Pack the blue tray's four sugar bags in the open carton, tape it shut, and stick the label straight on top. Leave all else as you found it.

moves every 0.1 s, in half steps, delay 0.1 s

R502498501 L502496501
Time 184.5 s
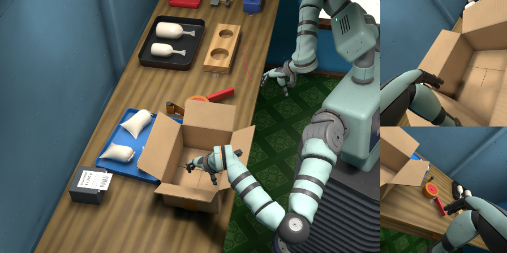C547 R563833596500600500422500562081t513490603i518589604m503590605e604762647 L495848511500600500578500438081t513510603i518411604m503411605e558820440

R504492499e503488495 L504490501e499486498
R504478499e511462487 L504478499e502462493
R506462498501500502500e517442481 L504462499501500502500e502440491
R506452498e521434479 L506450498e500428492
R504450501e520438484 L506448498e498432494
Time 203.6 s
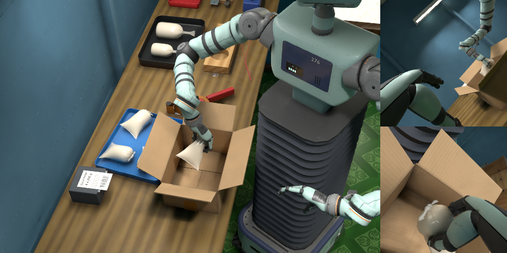C547 R493860556474596511579528445037t513515605i518563605m503565606e484816633 L563826468444579526571562466081t513510603i518411604m503411605e661821486

R496506507502494499500t501515498i500491499m500493499
R488528522505480503500t501516497i500490498m500492498
R481546535505470505500t500512497i500493498m500494498e516516512
R478552539505468505500t500509498i500495499
R479552537505470505500t500506499i500497500m500496499
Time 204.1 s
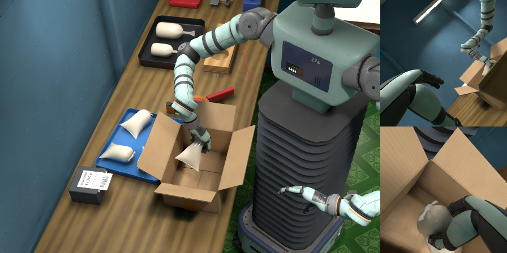C547 R490866560471595511585530457033t513517605i518561605m503564606e486818635 L562826468444579526571562466081t513510603i518411604m503411605e661821486

R482552532505472505500t500505499i500497500m500496499
R488550522505480503500
R495550512502490501500i500496499
R500548506t500506499i500497499m500497499
R501544502t500501500i500503500m500501499
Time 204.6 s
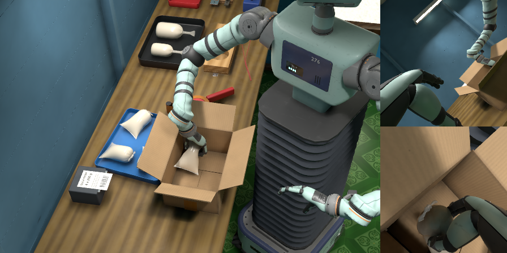C547 R485881566467594509591534477037t513514604i518563605m503565606e490823636 L562826468444579526571562466081t513510603i518411604m503411605e661821486

R502530501t500493500i500509500m500507499
R502512501t500491500i500510500m500508500
Rt499491500i500509500m500508500
Rt499494500i500504500m500504500
Rt499496500
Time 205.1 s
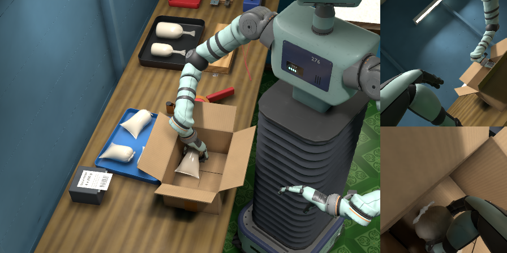C547 R485889567467594508591534477056t513505605i518573605m503574605e492826635 L563826468444579526571562466081t513510603i518411604m503411605e661821486

hold
hold
hold
Rt500501500
Rt500502500
hold
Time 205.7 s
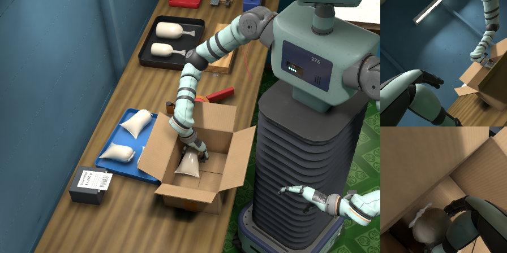C547 R485889567467594508591534477061t512501605i518575605m503575605e492826635 L563826468444579526571562466081t513510603i518411604m503411605e661821486

Rt501503499
hold
Rt500503500
Rt500502500
hold
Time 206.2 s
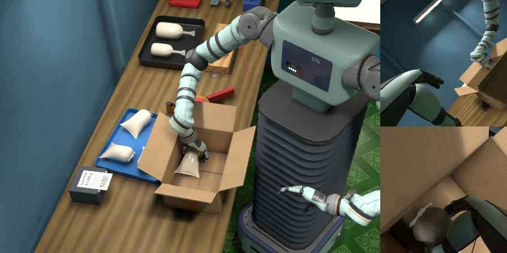C547 R485889567467594508591534477059t513504604i518575605m503575605e492826635 L562826468444579526571562466081t513510603i518411604m503411605e661821486

hold
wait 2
Rt499501501
hold
hold
Rt500502500
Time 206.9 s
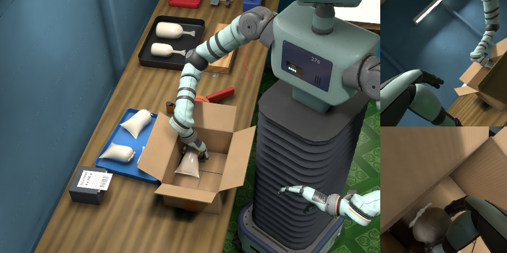C547 R485889567467594508591534477059t513504604i518575605m503575605e492826635 L562826468444579526571562466081t513510603i518411604m503411605e661821486

hold
hold
Rt500502500
hold
R502498501
hold
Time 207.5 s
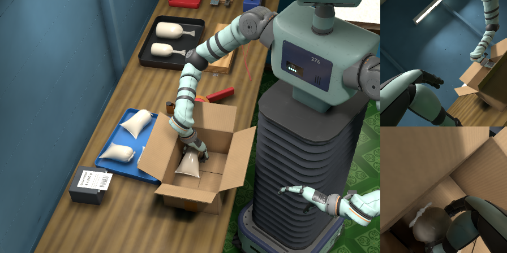C547 R485889567467594508591534477058t513504604i518575605m503575605e492826635 L562826468444579526571562466081t513510603i518411604m503411605e661821486

hold
hold
hold
hold
hold
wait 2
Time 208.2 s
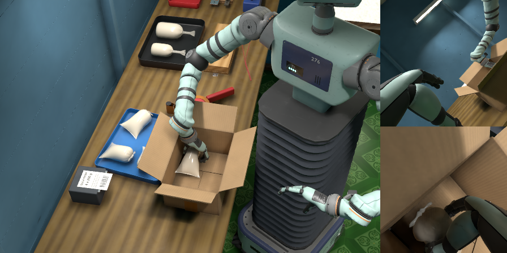C547 R485889567467594508591534477058t513504604i518575605m503575605e492826635 L562826468444579526571562466081t513510603i518411604m503411605e661821486

hold
hold
hold
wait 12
Rt499501500
hold
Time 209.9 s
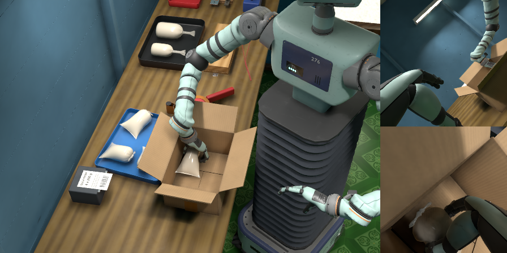C547 R485889567467594508591534477058t513504604i518575605m503575605e492826635 L562826468444579526571562466081t513510603i518411604m503411605e661821486

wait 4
Rt500501501
hold
hold
hold
Rt500502500
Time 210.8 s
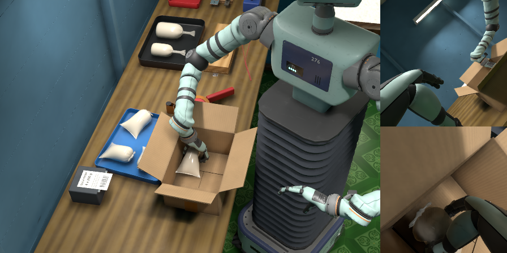C547 R485889567467594508591534477059t512503605i518575605m503575605e492826635 L562826468444579526571562466081t513510603i518411604m503411605e661821486

Rt500499500i500503500m500503500
R508476498498508501500t500497499i500504500m500504500
R521440494496522499500i500503500m500502500e493488519
R529414492494530500500t501492499i500506500m500506500e488480522
R529404492494532500500m500502500
R521400492494532500500t500494500i500505500m500506500
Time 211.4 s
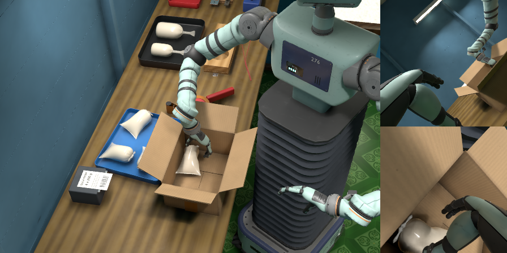C547 R489878565468594510587533464066t512500604i518579605m503579605e491823638 L562826468444579526571562466081t513510603i518411604m503411605e661821486

R506400492494534500500t500493499i500507499m500509500
R490404494494536500500e475456513
R475410499491536498500i500504499
R459420503491534498500
R444430507494534500500
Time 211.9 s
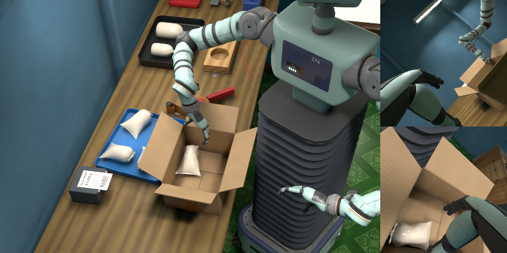C547 R488850564472595513569529433081t513490603i518589604m503589605e484811643 L562826468444579526571562466081t513510603i518411604m503411605e661821486

R432440509494536500500
R422450510492536500500
R414462512492534500500e498480515
R407472516494534500500e501492510
R403484517494534502500
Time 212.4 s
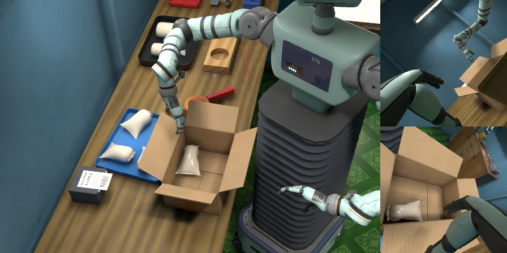C547 R467837566478596515543524413081t513490603i518589604m503590605e481801648 L562826468444579526571562466081t513510603i518411604m503411605e661821486

R401496517492534502500
R401508517492534502500
R401518517494536502500
R405530516495536504500
R413540516493534504500
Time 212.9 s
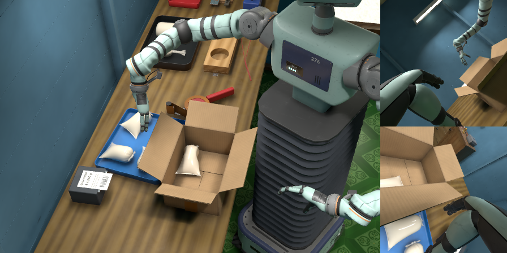C547 R442838570483597516515518403081t513490603i518589604m503590605e480801647 L562826468444579526571562466081t513510603i518411604m503411605e661821486

R421552516492534502500
R431562513494534502500
R443570510495534504500
R454578507493534504500
R466582505492536502500
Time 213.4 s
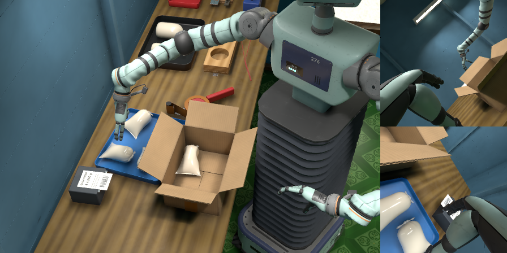C547 R419856574488598514479511403081t513490603i518589604m503590605e481808640 L562826468444579526571562466081t513510603i518411604m503411605e661821486

R474582503494536502500
R486558502497524503500
R498524501499510502500
hold
hold
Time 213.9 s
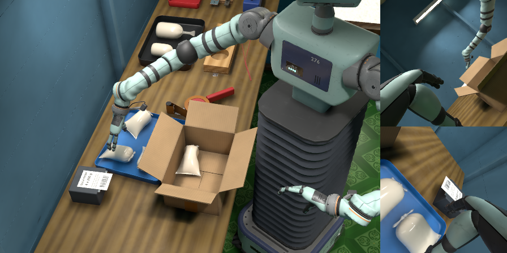C547 R414870575491599512458507410081t513490603i518589604m503590605e484815635 L562826468444579526571562466081t513510603i518411604m503411605e661821486

R502504499502500501500
R504528499513502496500
R506554498522506490500
R505560496516504491500
R504554499510502497500
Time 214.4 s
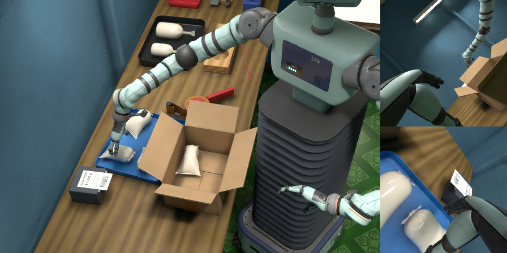C547 R415877575495598521457516411081t513490603i518589604m503590605e483816629 L562826468444579526571562466081t513510603i518411604m503411605e661821486

R504550501
R505546503
R502526501
hold
hold
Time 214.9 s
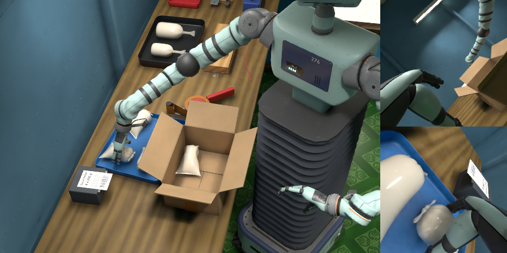C547 R415891575496597525456521413081t513490603i518589604m503590605e484819620 L562826468444579526571562466081t513510603i518411604m503411605e661821486

R502496501t500507501i500497501m500497500
Rt500513501i500492501m500492500
Rt500515501i500489501m500488500
Rt500513500i500488500m500488500
Rt500512500i500489500m500488500
